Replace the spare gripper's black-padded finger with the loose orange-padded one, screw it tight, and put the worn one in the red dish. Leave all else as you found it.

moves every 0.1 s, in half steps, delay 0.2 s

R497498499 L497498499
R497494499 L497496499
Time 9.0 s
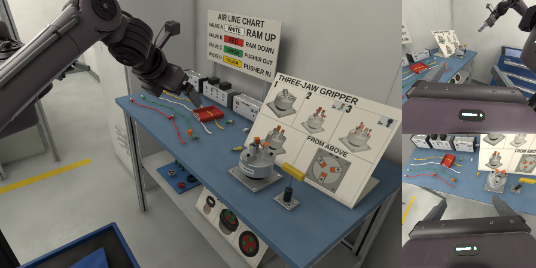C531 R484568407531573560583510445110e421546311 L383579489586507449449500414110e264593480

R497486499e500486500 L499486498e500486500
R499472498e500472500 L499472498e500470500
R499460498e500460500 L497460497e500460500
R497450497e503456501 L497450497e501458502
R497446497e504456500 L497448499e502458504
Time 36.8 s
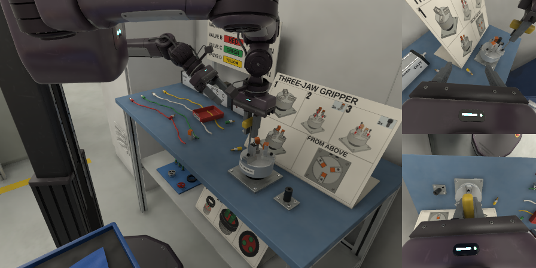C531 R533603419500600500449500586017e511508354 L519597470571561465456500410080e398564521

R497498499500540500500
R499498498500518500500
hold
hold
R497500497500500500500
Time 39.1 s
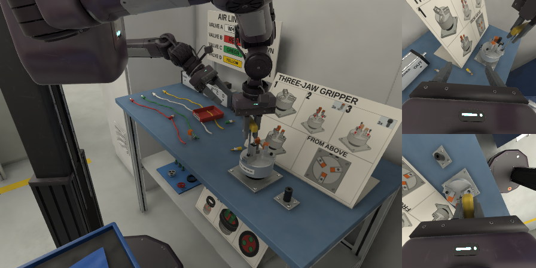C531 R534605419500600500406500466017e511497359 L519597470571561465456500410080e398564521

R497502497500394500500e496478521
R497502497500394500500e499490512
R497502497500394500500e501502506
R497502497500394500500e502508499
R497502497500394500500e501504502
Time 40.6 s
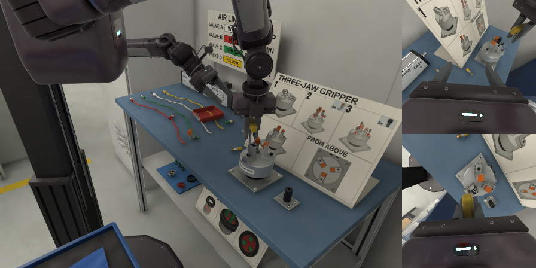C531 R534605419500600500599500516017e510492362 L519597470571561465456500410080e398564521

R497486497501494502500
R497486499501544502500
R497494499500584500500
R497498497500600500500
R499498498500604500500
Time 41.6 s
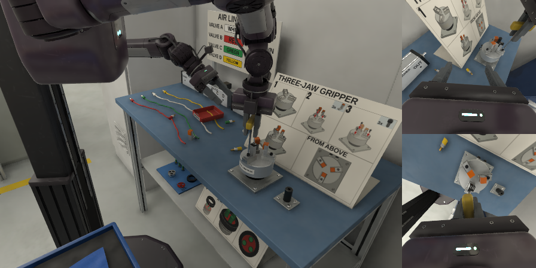C531 R534603419500600500582500442017e511501356 L519597470571561465456500410080e398564521

R497500499500602500500
R498498496500602500500e500508496
R498498496500604500500e500498500
R497498499499604498500e501496502
R497498499499602498500e501498502
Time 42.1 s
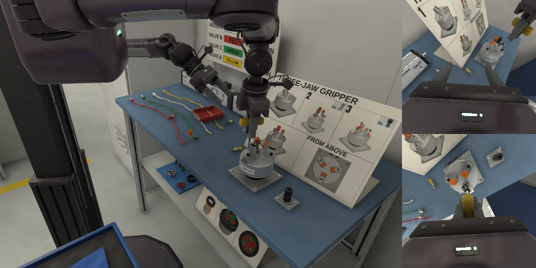C531 R534603419500600500506500400017e511506355 L519597470571561465456500410080e398565521

R497498499500602500500e501500502
R499500498500604500500e501502502
R499500498500604500500e501506502
R497498499500604500500e501502497
R497498497500604500500e501502497
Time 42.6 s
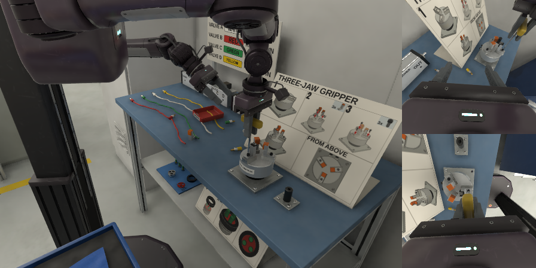C531 R534603419500600500420500440017e511505355 L519597470571561465456500410080e398565521

R497498497500602500500e500496500
R499498498500602500500e501500502
R499498498500604500500e501500502
R499498498500604500500
R497500497500602500500e500502500
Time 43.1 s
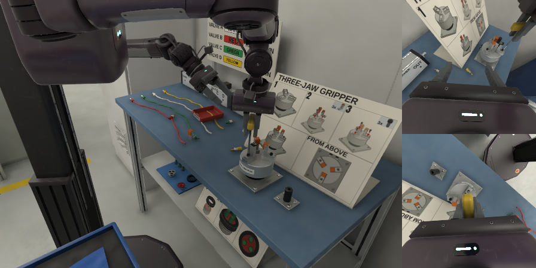C531 R534603419500600500410500543017e511506355 L519597470571561465456500410080e397564521

R497500497502602499500e499500503
R497498499502598499500
R497498497500572500500
R497500497500540500500
R499498498500518500500
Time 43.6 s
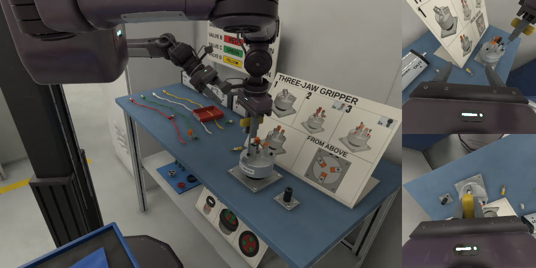C531 R533603419500600500482500598017e511508354 L519597470571561465456500410080e398565521

hold
hold
hold
R497502499
R497504499
R498508496
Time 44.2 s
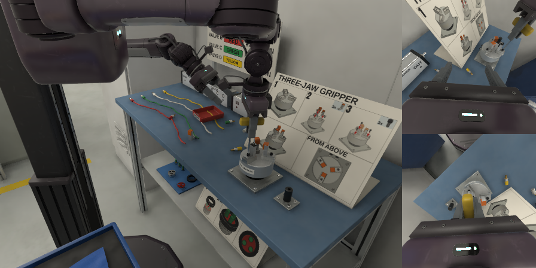C531 R534603419500600500494500600017e511509354 L519597470571561465456500410080e398565521

R498510496500494500500
R497506497500456500500e501486508
R497502497500414500500
R497502499500396500500
R497502499500394500500
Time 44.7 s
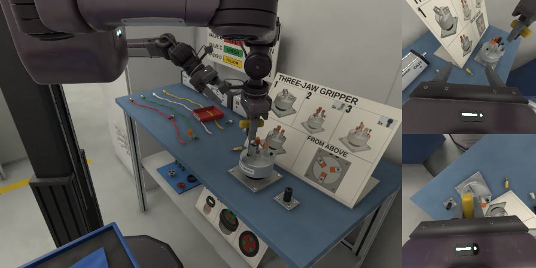C531 R534605419500600500480500598017e511508354 L519597470571561465456500410080e398564521

R497502499500394500500e499470513
R497502497500392500500
R497502497499392498500
R497502497499394498500e498472521
R499502498500394500500
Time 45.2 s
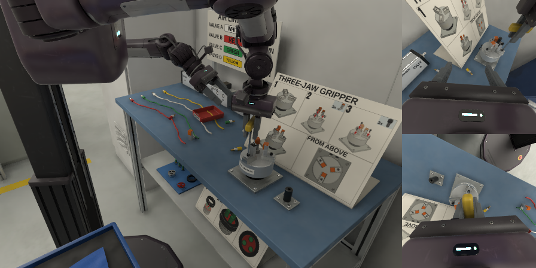C531 R534605419500600501403500526017e511500357 L519597470571561465456500410080e398565521

R499502498500392500500
R497502499500392500500
R497502497499394498500
R497502497499394498500e498490510
R498502496500394500500e501504502
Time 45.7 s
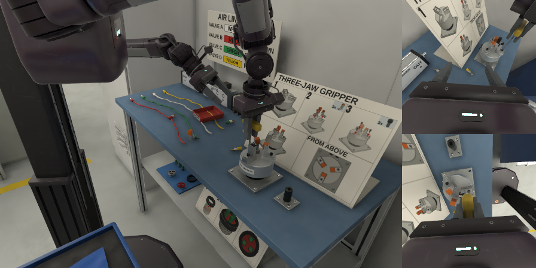C531 R534605419500600500427500431017e510492362 L519597470571561465456500410080e398564521

R498502496500394500500e502508499
R498502496500392500500e501502502
R499502498500392500500e501502502
R499502498500394500500e501504502
R497502499500394500500e501504502
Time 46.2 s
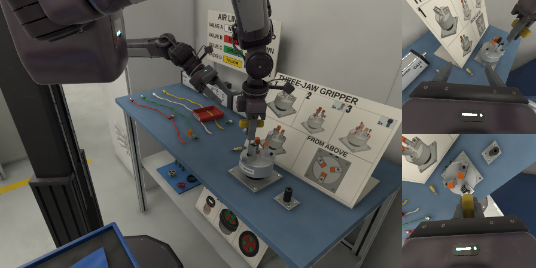C531 R534605419500600500520500402017e510492362 L519597470571561465456500410080e398565521

R497502497500394500500e502506499
R497502497502394499500e502506499
R498502496500394500500e501502502
R497502499500394500500e501504502
R497502499500394500500e502508499
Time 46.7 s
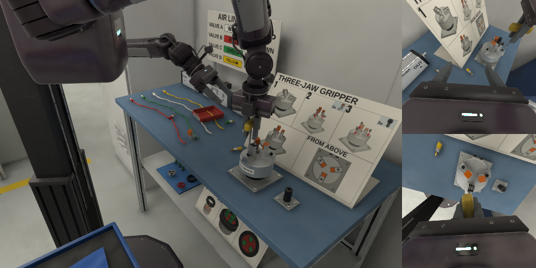C531 R534605419500600500594499465017e510492362 L519597470571561465456500410080e398564521

R497502499500392500500
R499500498501400502500e501504497
R497494499500442500500
R497486497500494500500
R497486497500546500500
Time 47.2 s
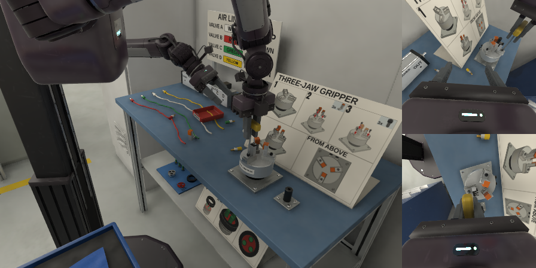C531 R534605419500600500583500556017e510492362 L519597470571561465456500410080e398565521

R497494499502584499500
R498498496500600500500
R498498496500604500500
R499500498500604500500
R497500499500602500500e502520490
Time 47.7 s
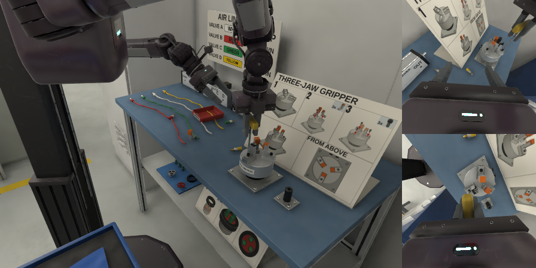C531 R534603419500600500600500498017e511498358 L519597470571561465456500410080e398564521

R497498497500602500500
R497498497500604500500
R497500499500604500500
R499500498500602500500e501520497
R499498498499602498500e501502502
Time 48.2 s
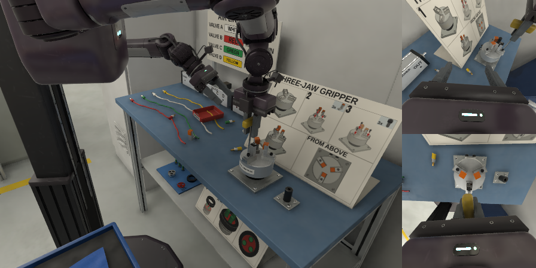C531 R533603419500600500553500415017e511505355 L519597470571561465456500410080e398565521

R497498499499604498500e501502497
R497498499500604500500e501502497
R498498496500604500500e500500500
R498498496500602500500e500496500
R497498499500602500500e501502502
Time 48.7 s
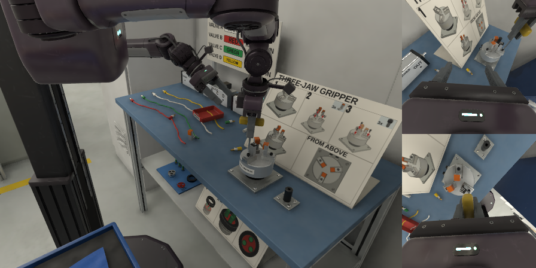C531 R534603419500600500458500409017e511505355 L519597470571561465456500410080e398565521

R497498499500604500500e501500502
R497500499500604500500e501502502
R499498498500602500500e501506497
R499498498500604500500e501502497
R497500497500604500500e500498500
